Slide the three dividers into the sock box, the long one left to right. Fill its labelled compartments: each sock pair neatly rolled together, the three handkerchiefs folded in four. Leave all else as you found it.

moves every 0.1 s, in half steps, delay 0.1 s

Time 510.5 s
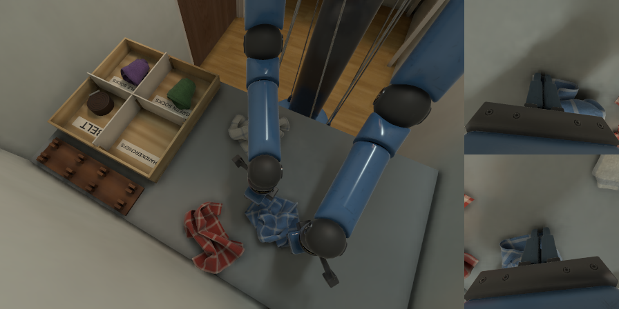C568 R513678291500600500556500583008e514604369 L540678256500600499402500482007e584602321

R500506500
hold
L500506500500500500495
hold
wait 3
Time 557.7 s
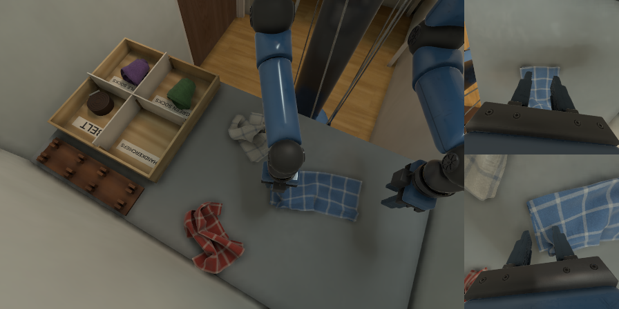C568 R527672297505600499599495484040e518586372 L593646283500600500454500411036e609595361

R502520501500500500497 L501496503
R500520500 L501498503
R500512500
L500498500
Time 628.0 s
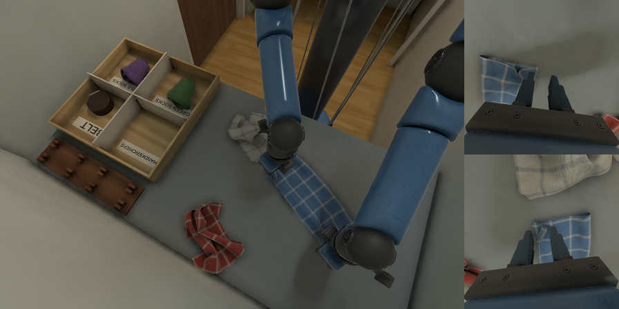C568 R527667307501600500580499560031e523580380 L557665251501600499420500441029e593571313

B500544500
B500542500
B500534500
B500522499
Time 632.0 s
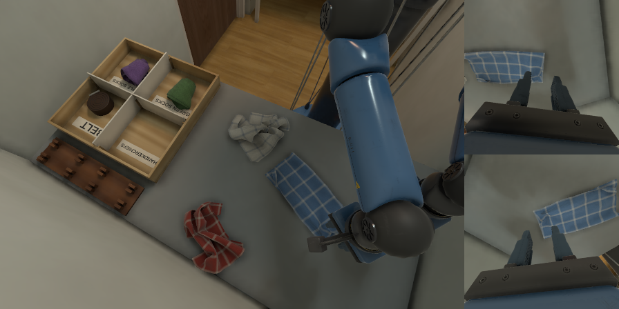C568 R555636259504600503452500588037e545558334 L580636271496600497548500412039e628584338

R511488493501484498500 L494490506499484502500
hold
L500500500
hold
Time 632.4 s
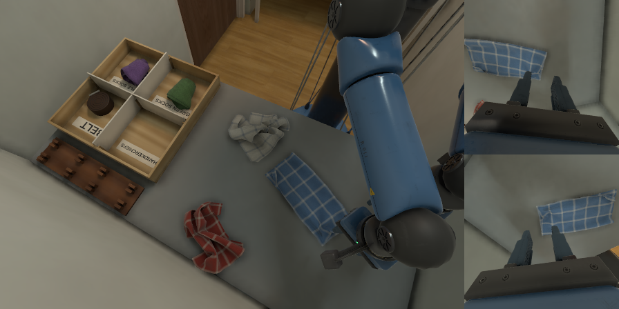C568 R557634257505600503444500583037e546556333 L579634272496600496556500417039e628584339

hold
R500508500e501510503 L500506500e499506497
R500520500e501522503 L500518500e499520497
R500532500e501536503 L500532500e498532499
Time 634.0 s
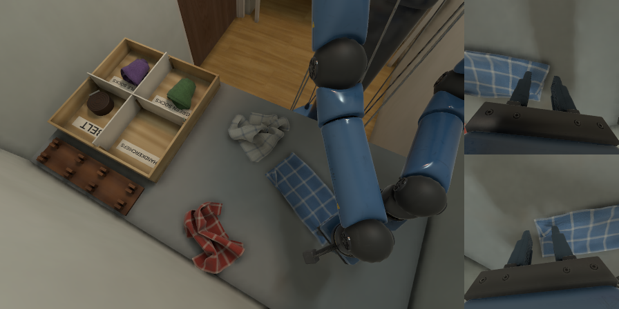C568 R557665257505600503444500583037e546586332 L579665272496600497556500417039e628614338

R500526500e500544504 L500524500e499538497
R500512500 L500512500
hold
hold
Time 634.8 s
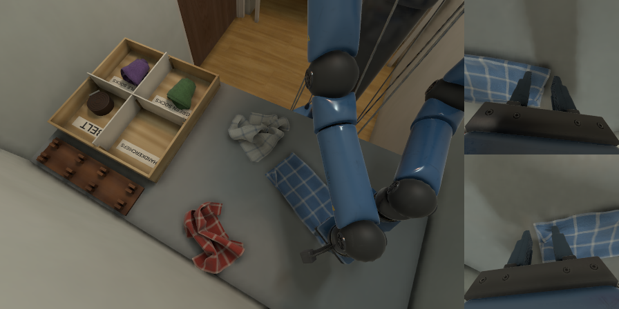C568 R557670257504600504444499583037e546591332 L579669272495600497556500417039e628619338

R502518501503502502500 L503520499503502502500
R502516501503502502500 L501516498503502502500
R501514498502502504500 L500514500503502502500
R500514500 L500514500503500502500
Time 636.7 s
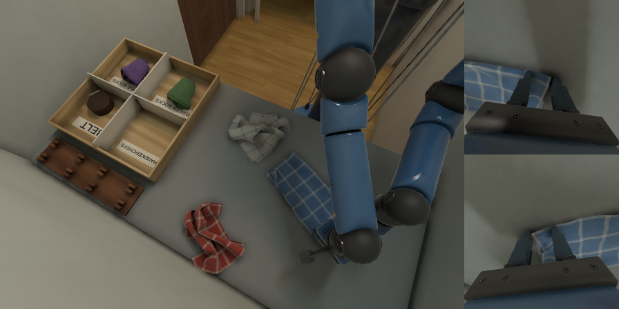C568 R557677257502600506445496584037e548581325 L579676272493600501555504417039e628619337

hold
hold
hold
R499502502 L500502500
R499504502 L500506500
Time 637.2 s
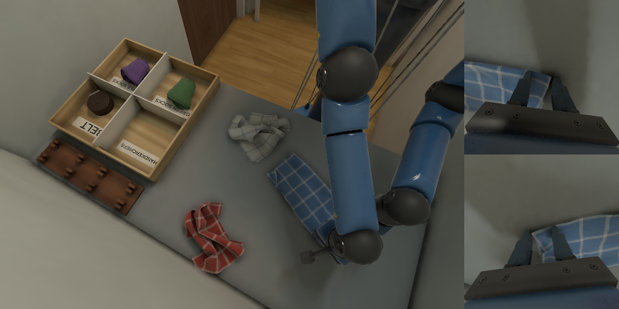C568 R557677257502600506445496583037e548581324 L579677272493600501555504417039e628619337

R500506500 L500506500
R500504500 L500504500
L500504500
hold
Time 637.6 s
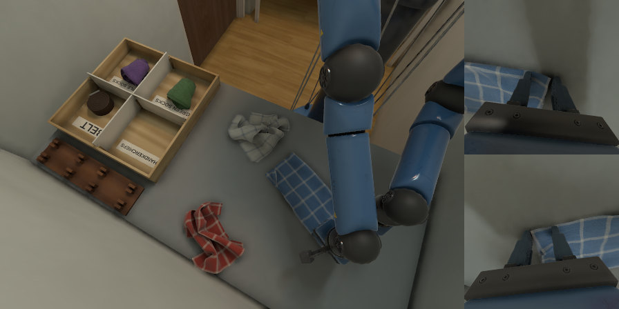C568 R557677258502600506445496584037e548578322 L579677272493600501555504417038e628619337

hold
Re502478485
hold
hold
hold
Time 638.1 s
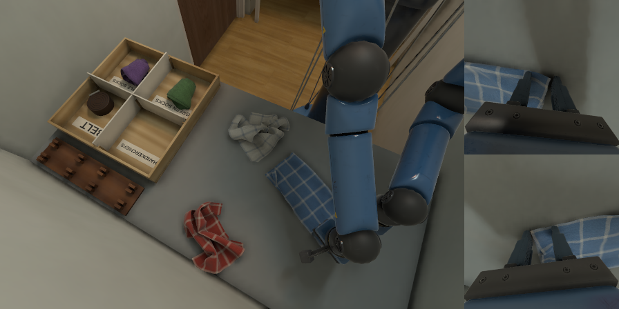C568 R557677258502600506445496583037e548575321 L579677272494600501555504417038e628619337

hold
R501502498 L500502500502502501500
Re501496494 Le500506500
Re504484486
Re503484488
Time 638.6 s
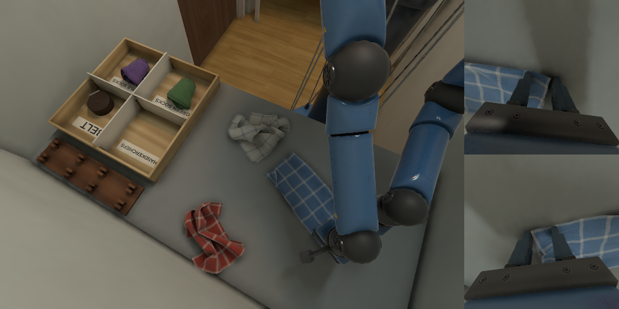C568 R557677258502600506445496584037e548574319 L579677272493600501554504416039e628619337

Re501490491
Re501494494
Re500496493
hold
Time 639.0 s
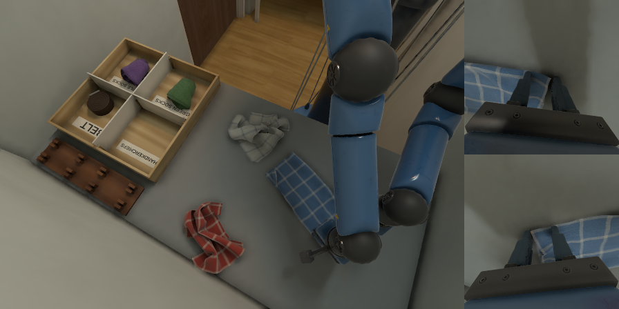C568 R557677258502600506445496584037e548571317 L579677272493600501554504416039e628620337

Re500500496
hold
Re500506500
Re500506500
Re500506500
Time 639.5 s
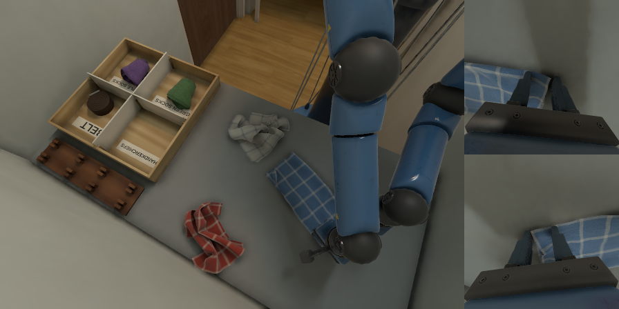C568 R557677258502600506445496584037e548570317 L579677272493600501554504416039e628620337

Re500506500 L500504500
Re500506500
Re500508500
Re500506500
Re500506500
Re500506500
Re500506500
Re500506500
hold
R501504498
hold
L500506500
R498504499502500501492 L499506502500500500492
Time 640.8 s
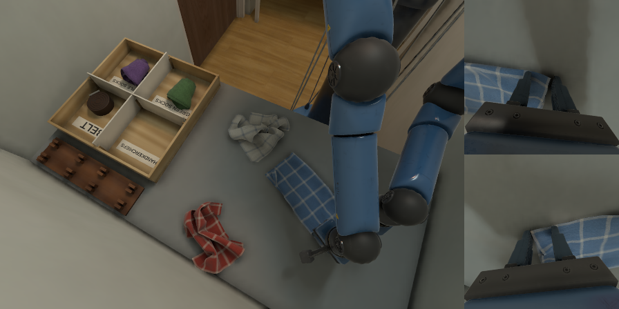C568 R557678258502600506445496584036e548571317 L579677272493600501554504416039e628620337

R497506501 L498506503
L497506505
L497506505
L497506505
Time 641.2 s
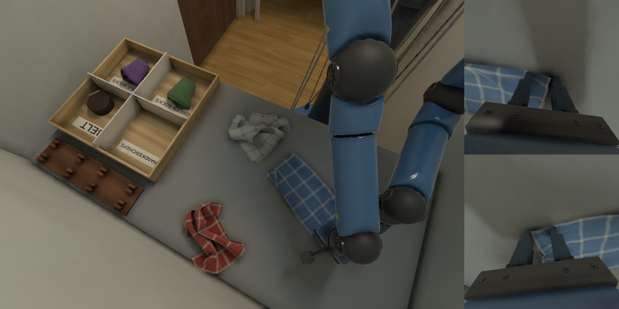C568 R557678257501600506445496583028e548572318 L579677272494600500554503416032e628620338

hold
hold
hold
hold
R495506504503500499492e500492496 L496506507503500502490
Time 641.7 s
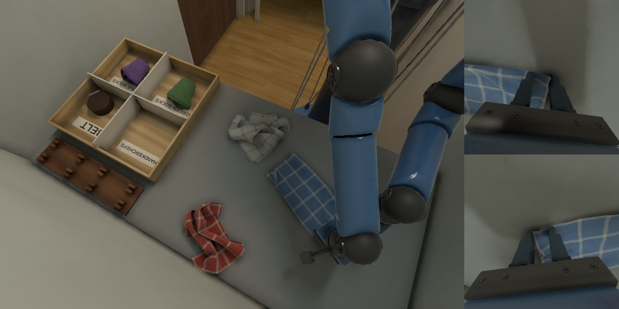C568 R557678257501600506445496583028e548572318 L579678272494600500554503416032e628620338

Re499492495 L494506510503500502490
R495506504502502501490 L495506509504500500490
hold
hold
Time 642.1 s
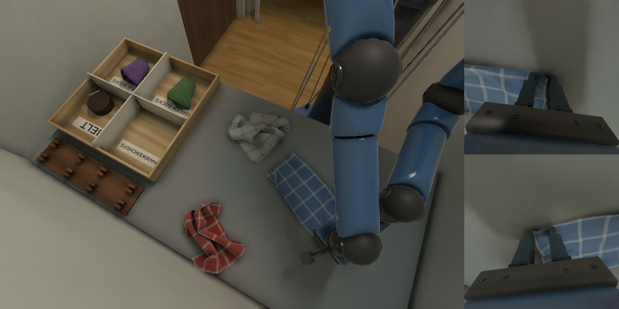C568 R557678257502600506445496584022e548570316 L578678273494600501554504416024e628621338

hold
hold
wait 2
R498500499500500500503 L498500499500500500500
hold
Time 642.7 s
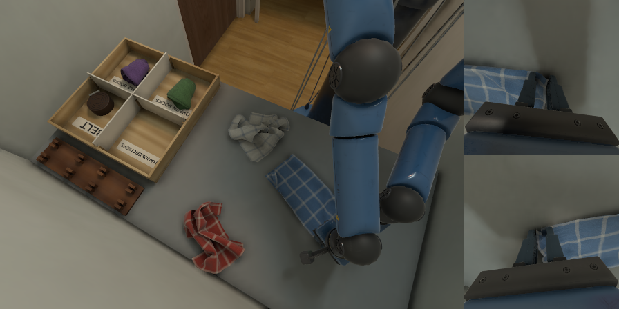C568 R557678257502600506445496584020e548570316 L578678273494600501554504416023e628621338

R500500500500500500503
hold
hold
R500500500
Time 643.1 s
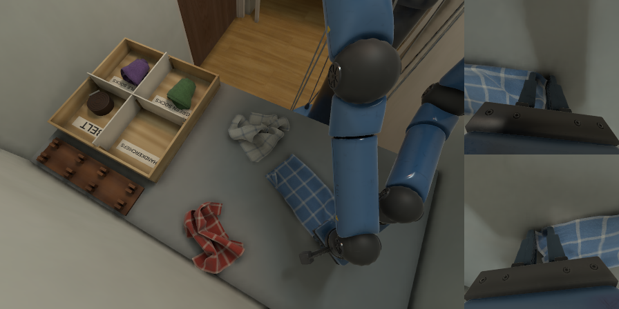C568 R557678257502600506445496584022e548570316 L578678273494600501554504416023e628621338

R500500500500500500490 L500500500500500500490
R497502501500500500490 L498502503500500500490
R495506504500500500494 L496502507500500500490
R495506504500500500494 L495502509
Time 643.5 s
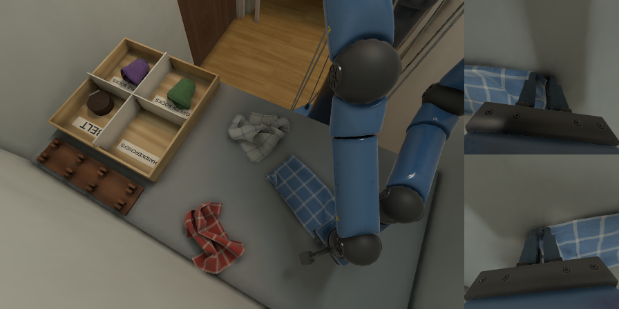C568 R557678257501600506445496584012e548570316 L578678273494600501554504416023e628621338

R498506503500500500494 L495502509500500500490
L496502507500500500494
L498502503500500500494
hold
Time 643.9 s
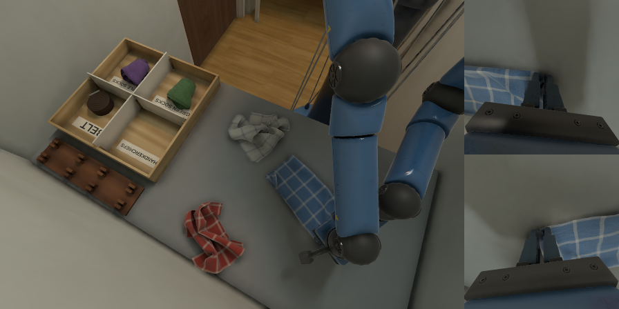C568 R557678257501600506445496584013e548570316 L577677275494600500554504416005e628621339

R499506502503500499495
R499506502501500498495
R498506503500500500495
R499506502
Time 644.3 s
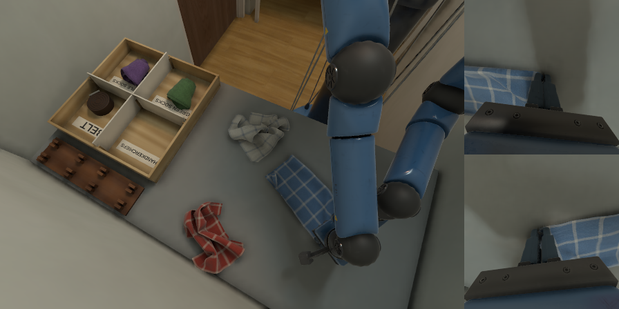C568 R556677257502600507445495584009e548571317 L577677275494600500554503416005e628621339

hold
hold
R499504502
R499496502e500490500 L500494500e498490499
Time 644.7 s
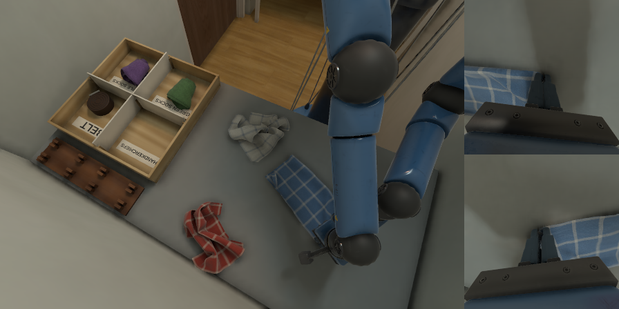C568 R556677257502600507445495584009e548571317 L577677275494600500554503416005e628621339

R499480502e499478502 L500478500e498474499
R500464500e499466502 L500464500e498462499
R502460501e499462502 L500460500500500500500e499460497
R501470503e499472502 L500470500e499468497
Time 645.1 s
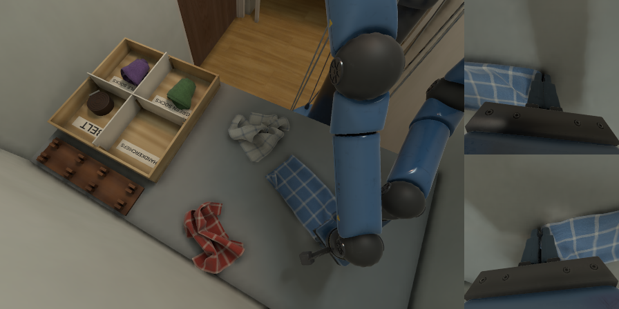C568 R556672257502600507445495584008e548564317 L577672275494600501554504416004e628615339

Re499486502 L500486500e498484499
R500498500 Le500498500
hold
hold
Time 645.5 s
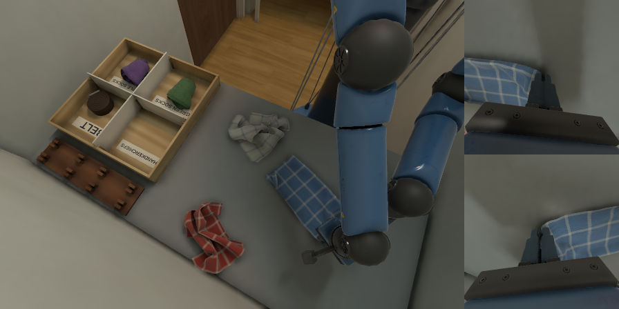C568 R556670258502600507445495584008e548563317 L577669275494600501554504416004e628613338

hold
R499502497e497536521
R500502496e493564540
Re496534523
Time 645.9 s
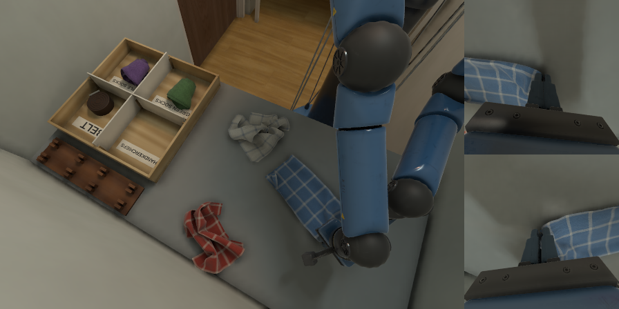C568 R556670257502600507445495584008e548570321 L577669275494600501554504416004e628613338

Re500496500
R498498499498496499500e495524516 L498496503500496500500
R496494507497492498500 L496492507498490499500
R490484517497490498500 L490484513497488498500
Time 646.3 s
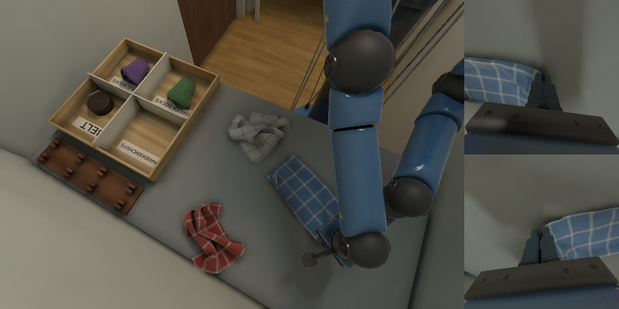C568 R556670257502600506444496582008e547578326 L576669275494600500556504417004e628613339

R486476524498488496500 L486480520497488498500
R483474529498488496500 L483478525496490500500
R479476532498490496500 L482478527497490501500
R477476535498494496500 L480476530498494499500
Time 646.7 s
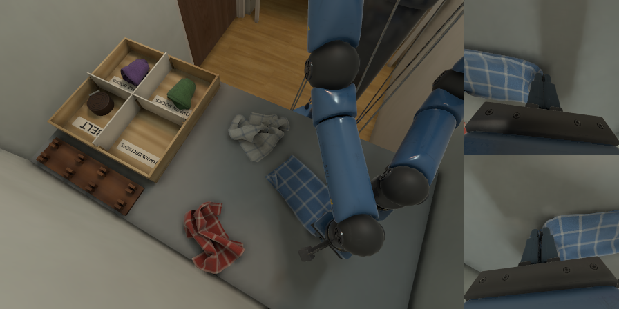C568 R553664262504600504437500578008e544592339 L573664280495600497563500422004e629613341

R475474539498498496500 L474476536497498498500
R469478545 L470478543497500498500
R467482548498500496500 L469482549497500498500
R469490549498500496500 L469488549497500498500
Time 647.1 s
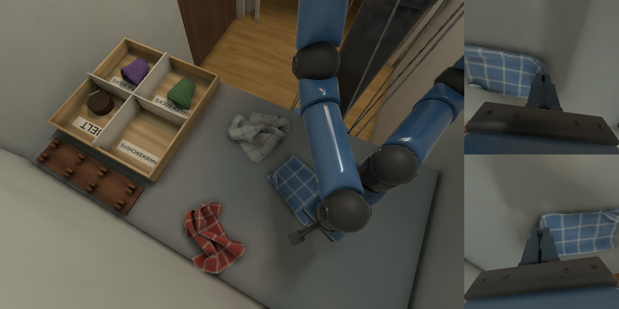C568 R547659271506600502436503576008e540600352 L568659288497600494565498424004e630613343

R471496550498500496500 L472494548497502498500
R472498548498500496500 L474498545497502498500
R473500547 L474500545497500498500
R474506549499502497500 L474506549497500498500
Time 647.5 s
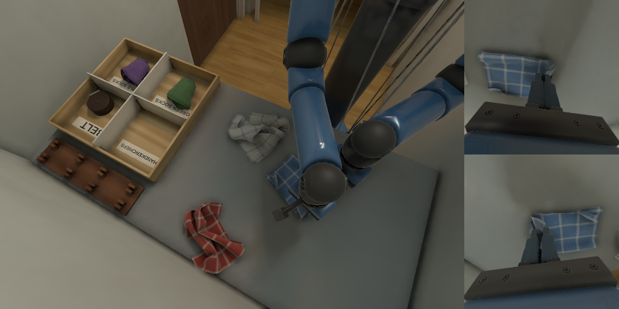C568 R541658282509600499436507576008e538606363 L561658299499600491564494423004e630613343

R473514551498502496500 L473512551497502498500
R475520550496500495500 L475518550497502498500
R478522545 L478522545497500498500
R482520538498500499500 L482520538
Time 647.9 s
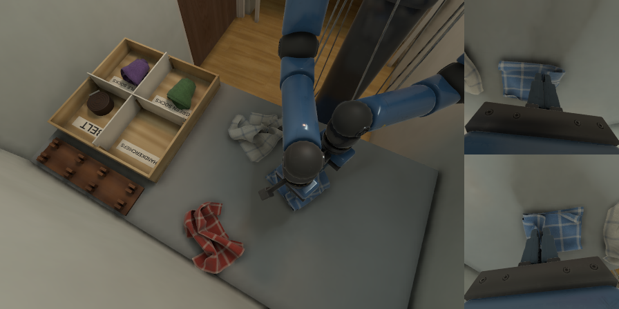C568 R535662293512599497437510577008e536610375 L556661310501599487563490423004e630613344

R486518531498500499500 L485518530498502499500
R488518525497502498500 L488516525498502499500
R490516522 L491516523498500499500
R492514518499500497500 L494514518498500499500
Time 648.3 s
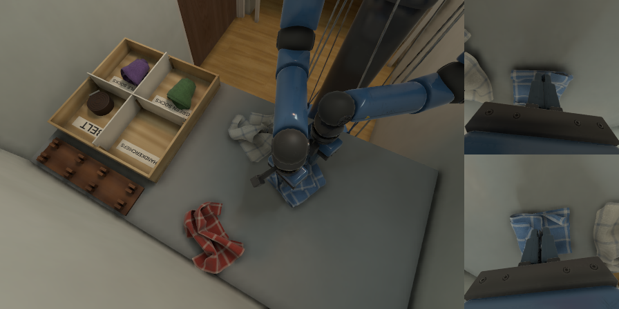C568 R532666299513599495437513577008e536611382 L553665316502599486563488423004e629613344

R495512513499500497500 L496512511
R499508506498500499500 L497506505498500499500
hold
hold
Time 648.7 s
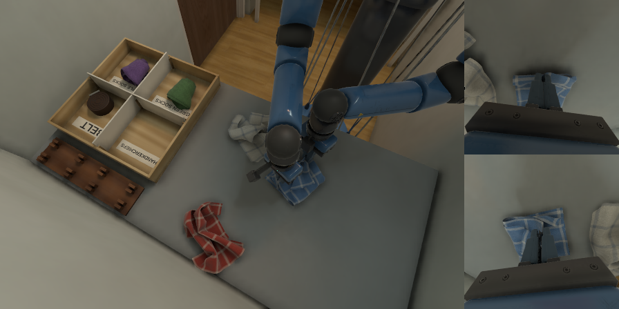C568 R531668302515599494438514577008e536612384 L552668318503599484563486423004e628613344

hold
R489502498500498500500 L490502501503498502500
R481504496500496500500 L478504501505496503500
R480506495501494498500 L475506499504496505500
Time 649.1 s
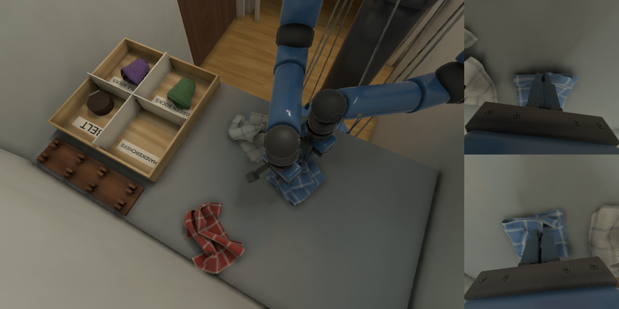C568 R529668301515599494436514576008e536612383 L550668319502599486564488424004e626613343

R480506495500494500500 L478506499504496505500
R483506497500496500500 L481506501504494505500
R487506499500496500500 L485504503504494505500
R490508501502496501500 L492506502504498505500
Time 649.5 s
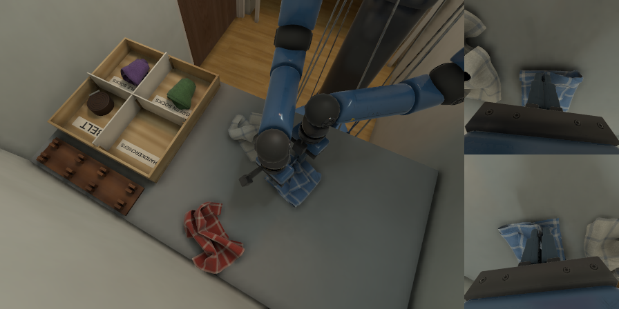C568 R525670300516599495434514573008e535611381 L545670319499599489567493426004e624612343

R494512503 L493510500501500505500
R495514501502500504500 L495512501501500505500
R495512501 L494510503502500504500
R496510502 L496508502502500504500
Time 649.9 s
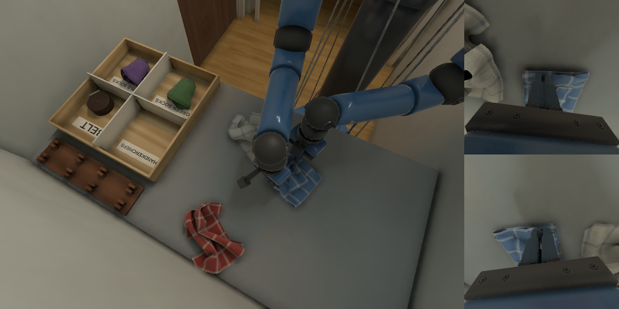C568 R524673301514599497433512573008e535611380 L544672319496600491567497426004e624612343

R497508501502500501507 L497506501502500504504
hold
R500500500502500501510 L500500500500500500509
R499500502500500500504
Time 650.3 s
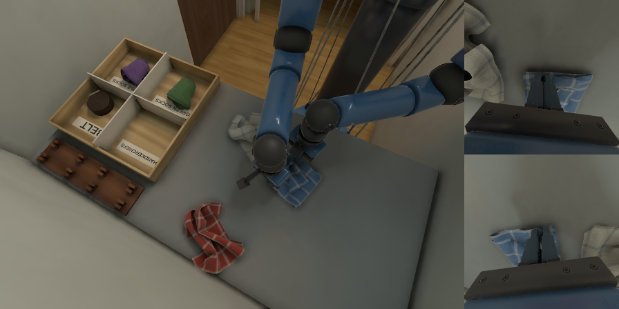C568 R523674301513599498433511573017e534611380 L543673319494600492567498426013e625613343

R499498502500500500503 L499498502499500502507
R495498504 L495498504501500503500
R493500508500500500503 L493500508503500502500
R493500508 L492500509503500502500
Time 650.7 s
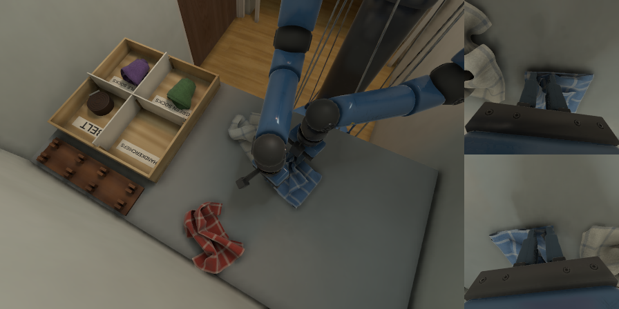C568 R523674302513599498433511573012e534611380 L543673320493600493567500426020e625612343

R494500506500500500511 L493500508503500502504
R494500506 L495500504
R496500507 L495498504501500503500
R496498507 L494498506501500503500
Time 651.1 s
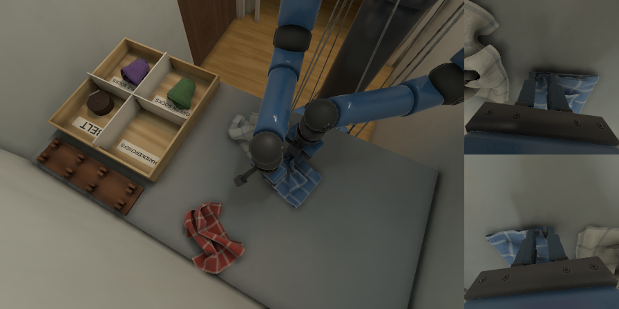C568 R521674303513599498433511573023e534611382 L541673321491599495568502426024e624612343

R493498508 L493500508503500502500
R491500508 L492500509503500502500
R490500510 L491500511
R491500511 L491500511501500503500
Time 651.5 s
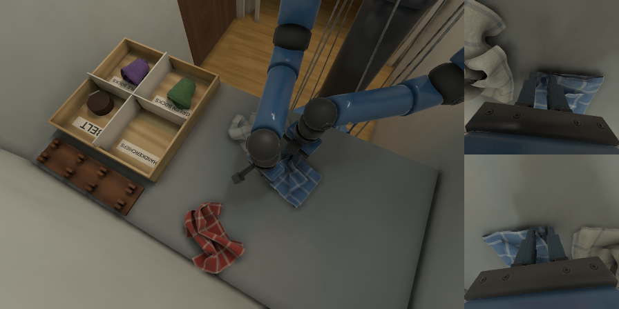C568 R520674305513599498433511573023e534612383 L540673323490599496567504426024e623612343

R491500511 L491500511502500504500
R491500511 L491500511503500502500
R491498511 L490498510503500502500
R490496510 L490496510503500502500
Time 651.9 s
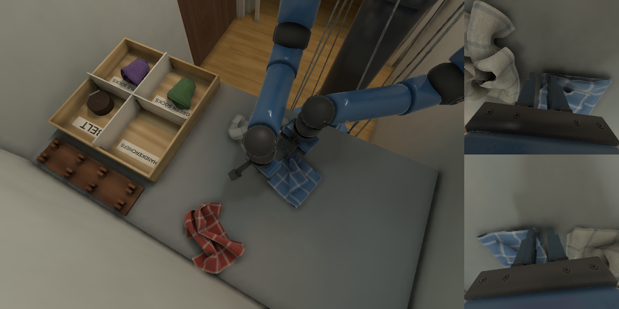C568 R518674308513599498433511573023e535612385 L537673326488599498567507426024e623612343

R490492510 L491492511502500504500
R493488508 L492488509502500504500
R494482506499500502503 L494484506502500504500
R497478505502500501500 L496480502502500504500
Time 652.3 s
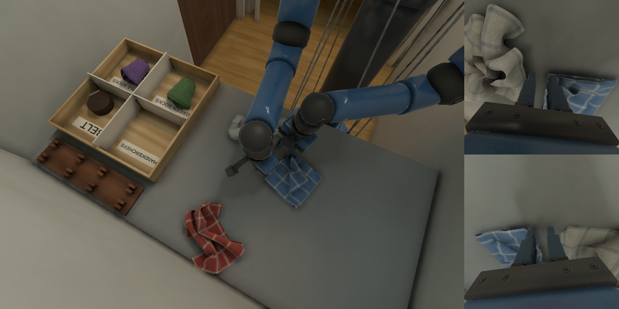C568 R516671309513599498433511573023e535612386 L536670327485599500567510427024e623612343

R499476502502500501500 L499478502502500504503
R500472500503500502500 L502474501502500504500
R500466500 L500468500500500504504
R501460498502500501500 L500464500500500504500
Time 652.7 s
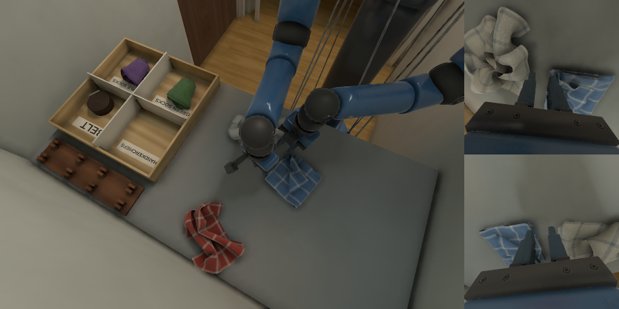C568 R515665310512599499433509573026e535612385 L535664328482598501567513427024e624612343

R501460498502500504500 L502464501
R502476501 L500478500499500502500
hold
R500500500
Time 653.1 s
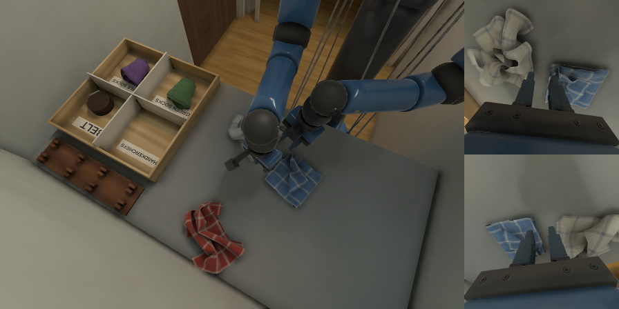C568 R516659310510599500433507574026e535612385 L536660328481598501567514427028e625613343

hold
hold
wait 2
R486498501500502500503 L504504489501490498500
R472498500499506502504 L510508475503480495500
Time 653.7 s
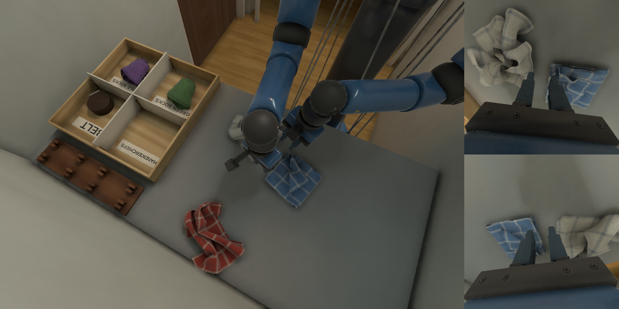C568 R515659309510599500433507574026e534612384 L536660327481598501567514427028e624612343

R469500501501508503500 L510510471503478495500
R469500501501508503505 L509510473501478494500
R469500501500506504500 L511510474501478494500
R469500501500506504500 L511508474501478494500
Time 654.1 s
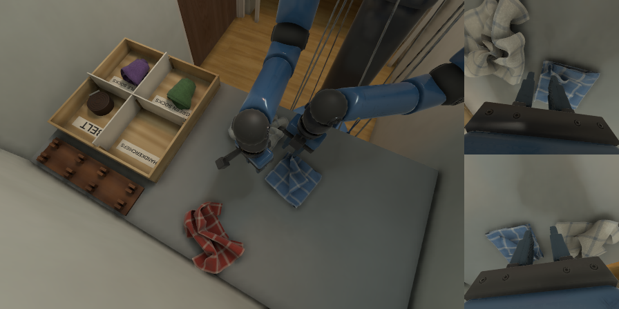C568 R508659310509600500437506577032e533611383 L538662321485599500579512440028e623612342

R468500503500508504500 L511510474501478494500
R469498501500508504500 L511510474501478494500
R469498501501506503500 L509510473501478494500
R469500501501506503503 L509510473501478494500
